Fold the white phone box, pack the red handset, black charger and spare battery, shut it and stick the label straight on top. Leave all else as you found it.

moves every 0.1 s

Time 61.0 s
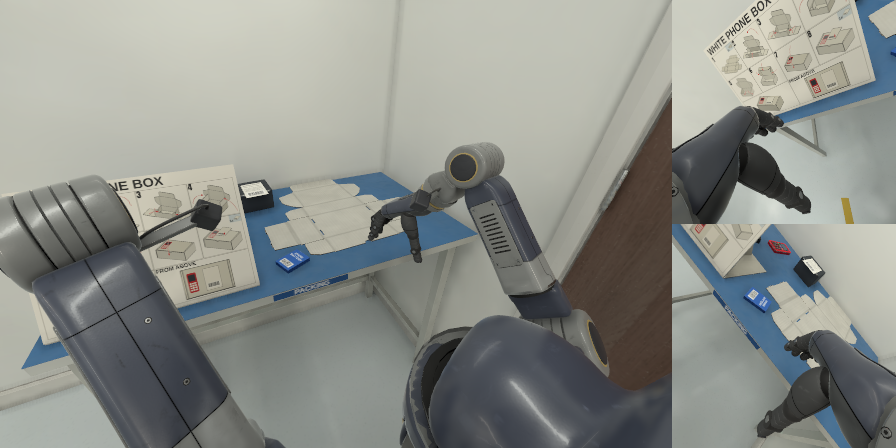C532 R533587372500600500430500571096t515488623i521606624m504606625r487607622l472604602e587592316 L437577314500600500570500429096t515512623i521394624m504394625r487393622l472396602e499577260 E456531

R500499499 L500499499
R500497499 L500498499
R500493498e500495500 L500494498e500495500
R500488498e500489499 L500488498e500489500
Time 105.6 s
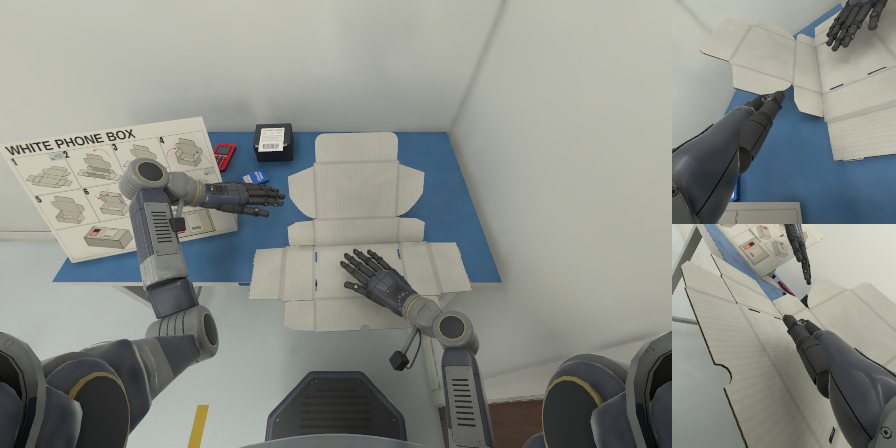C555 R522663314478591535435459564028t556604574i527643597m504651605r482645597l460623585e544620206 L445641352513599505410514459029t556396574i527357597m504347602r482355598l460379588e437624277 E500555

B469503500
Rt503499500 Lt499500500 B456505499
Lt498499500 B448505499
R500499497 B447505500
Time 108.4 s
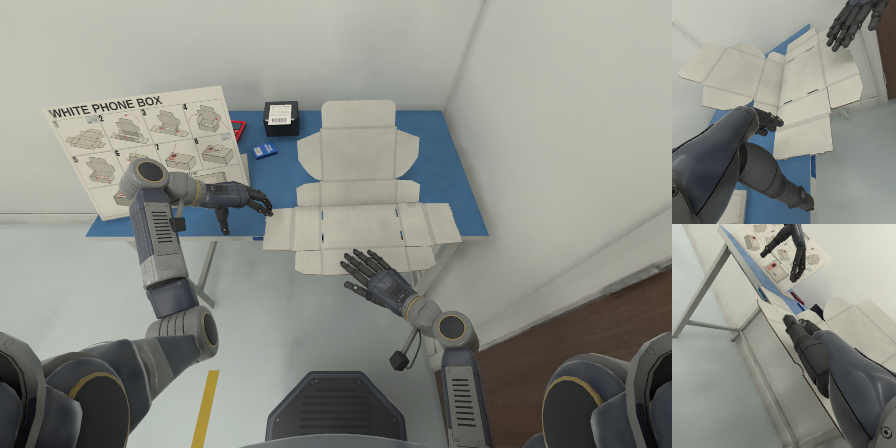C555 R522663314478591535435459564028t556604574i527643597m504651605r482645597l460623585e544620206 L445641352513599505410514459096t518511623i521394624m504393625r487393621l471394601e437624277 E500555

R505495481491502499500 L529499506500504502500t497498501i500503501m500504500l501503502
R507494470486503499500 L546499510500506503500t499495501i500504501m500505500r500505500l500503502
R504499468484504500500 L552499511499506503500t500496501i500502501m500501500l500503501
R501507472484505501500 L552499511499506503500t500487503i500505502m500501501r500504500l500504502
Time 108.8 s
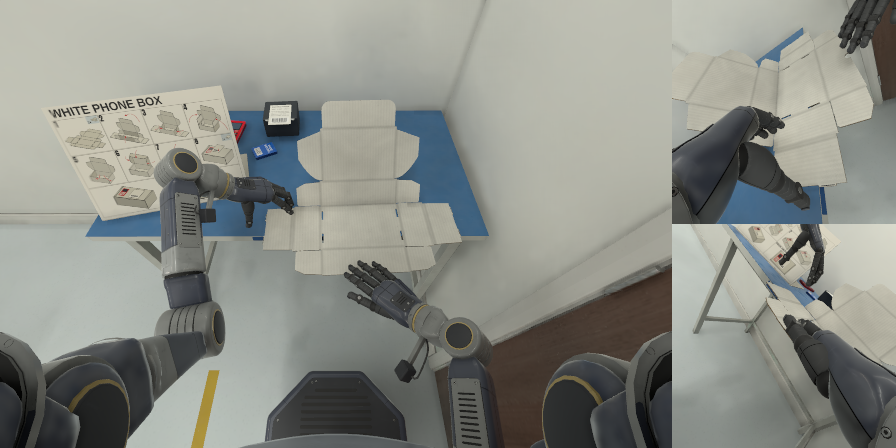C555 R524662303479596518438473573028t556604574i527643597m504651605r482645597l460623585e542616201 L461641357510599504407510466095t515508624i521398625m504397625r487399621l472399604e441622281 E500555

R498514478487506501500 L552500511500507503500t500496500i500505500m500505500r500504500l500502501
R497520486491505501500 L551500511500507503500t500492501i500507501m500504500r500504500l500503502
R498525495 L551502511500506502500t499507498i500497499m500501500r500502500l500497499
R499523502 L551505510500506502500t500500499i500502499m500505500r500503500l500501501
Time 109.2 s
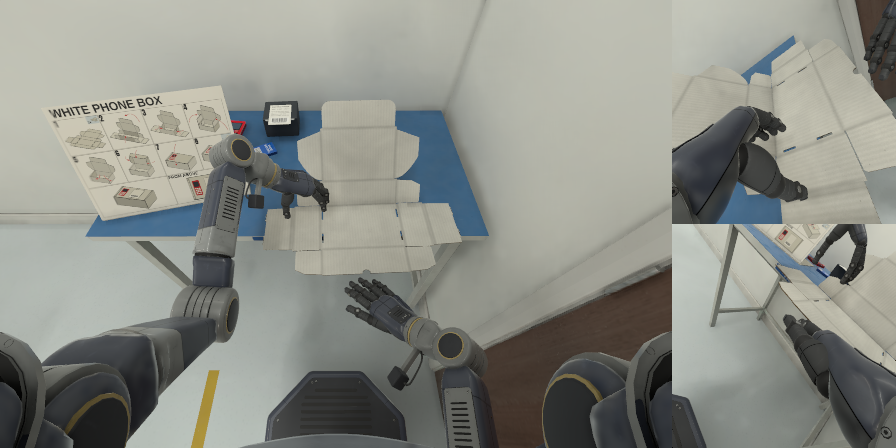C555 R523670296479598506443483580028t556604574i527643597m504651605r482645597l460623585e540614199 L484641362505600502403506476083t515500626i521403626m504401625r487403621l472401605e447619288 E500555

R500512502500500500500e498503505 L550509509500506503500t500496500i500502500m500503500l500503501
L548512509500506503500t500501500i500500499m500501500l500502501
R500500499 L545515508500506502500t500498500i500501500m500501500l500502501
L537517506500505502500t500485500i500508501m500505500
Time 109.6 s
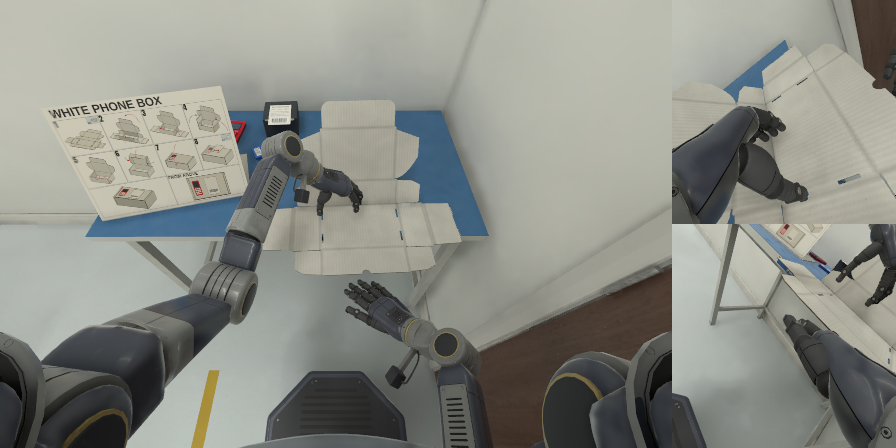C555 R523673297479598506443483580028t556604574i527643597m504651605r482645597l460623585e540615200 L502646366501600500401501484083t515501625i521403626m504403625r487405621l472403606e455612295 E500555

L522519503t500500499i500501500m499500500
L509520501501501500500t500491500i500507500m500504500
L503520499t500509499i500497499m500499500
L501517499
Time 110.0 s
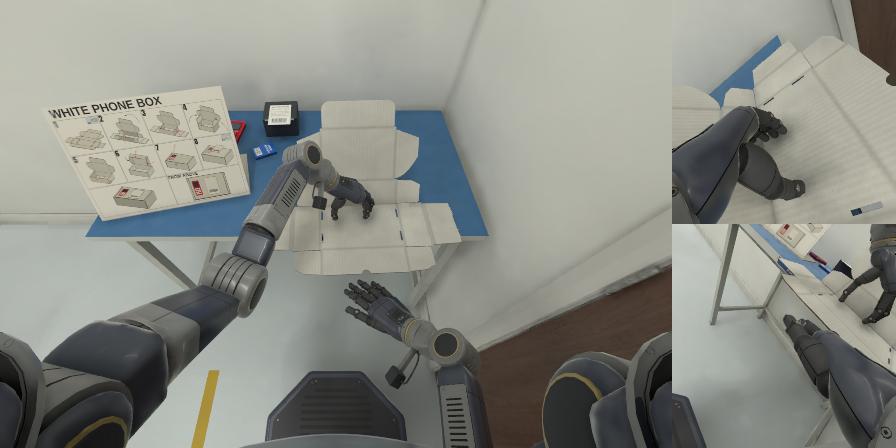C555 R523674297479598506443483580028t556604574i527643597m504651605r482645597l460623585e539615200 L511655367499600500401499488071t515494625i521409626m504406625r487405621l472404607e458611296 E500555

L499509499m500499500
hold
Lt499505499m499497500
Lt499506499
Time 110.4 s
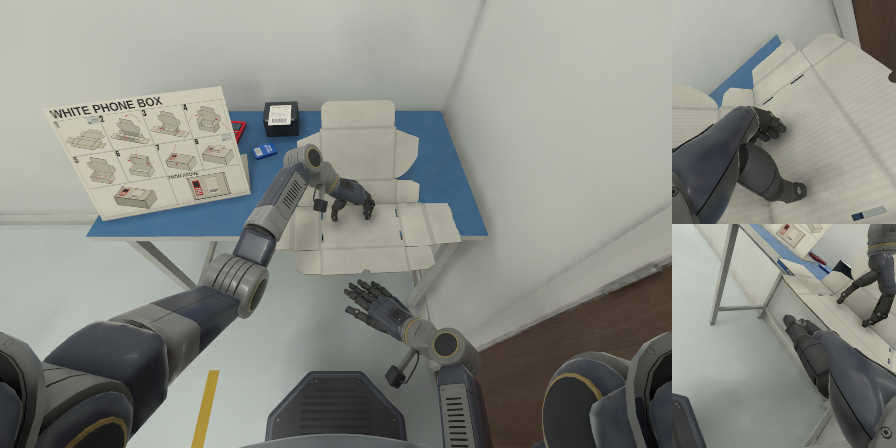C555 R523674298479598506443483580028t556604574i527643597m504651605r482645597l460623585e540615201 L512656368500600501401500487075t516497625i521406625m504408625r487405621l472404607e458611297 E500555

L497507498m499496501
R500499501 Lt499506499m499495501
R499498511
R499497524 Lt500503500
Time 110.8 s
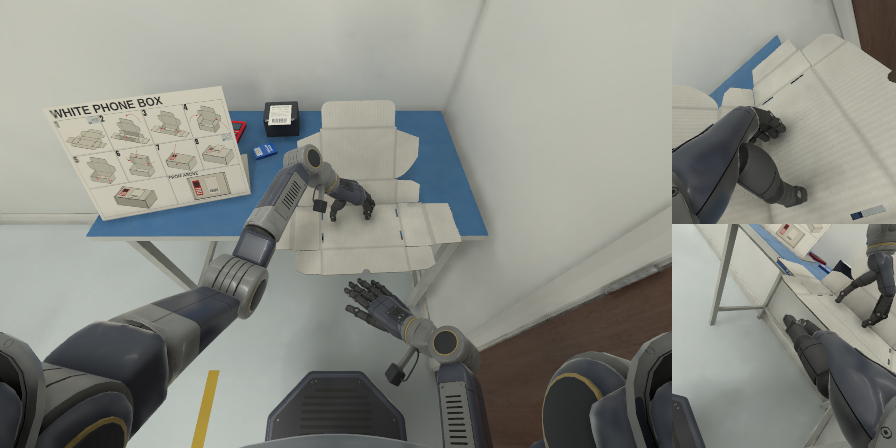C555 R523673300479598506443483580028t556604574i527643597m504651605r482645597l460623585e540617203 L512657368501600501401501488081t515502624i521406625m504407624r487405621l472404607e459611297 E500555

R500490523500501499500 Lm499495501
R500480513499501497500 Lt500501500
R500472508500501495500 Lt500501500m499494502
R500469508500500494500 L498507498t500499500
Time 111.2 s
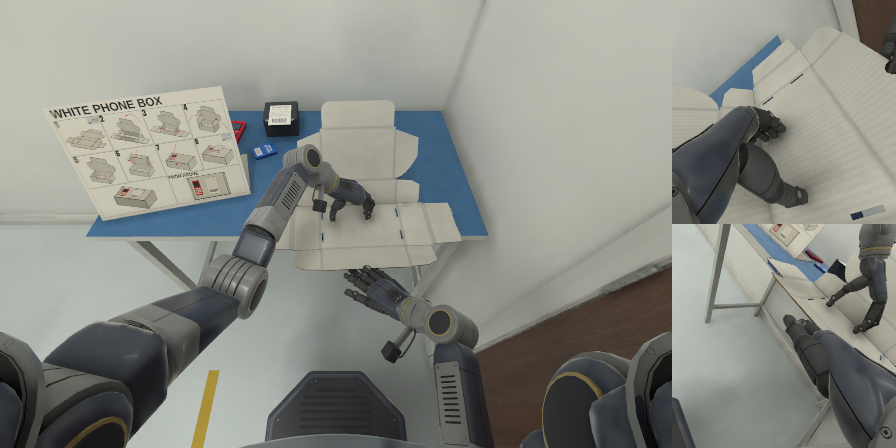C555 R523666306483598505443486581028t556604574i527643597m504651605r482645598l461621588e542620208 L512656368501600501401501487082t515504624i521405625m504407625r487405621l472404607e458611297 E500555

R499469513499500494500
R499470517499500493500 L498510498t500498501m499494501
R499474522499500493500r500501498l500502497
R499478526499500493500l500502497 Lt500497501m499493501
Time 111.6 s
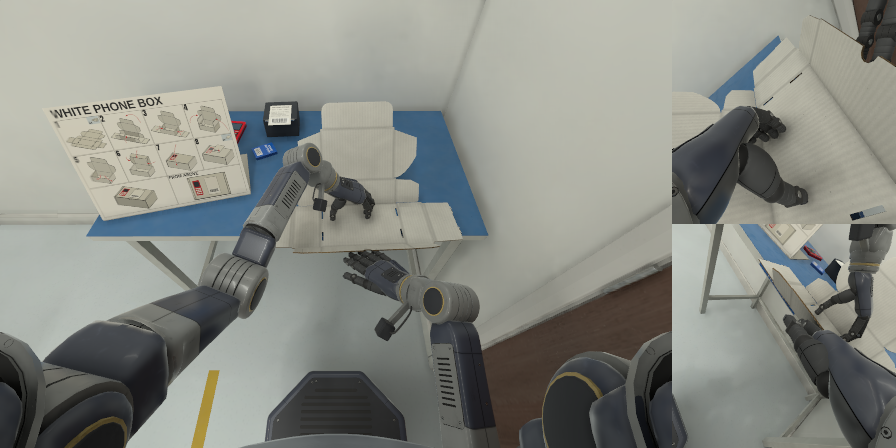C555 R523655313493600503443494582028t556604574i527643597m504651605r483642601l460620588e546626218 L512656369501600501401501487082t515503624i521405625m504407626r487405621l472404607e458611297 E500555

R498482530497499493500r499502497l500503496
R498486532494499493500r499504495l500504496 Li500502500m500497500
R498492533492500492500m500503496r498506494l500502498 Lt501493501i500504501m500501500
R498499531491500492500m500504495r497507492l500500501 Lt501489501i500506501m500503500
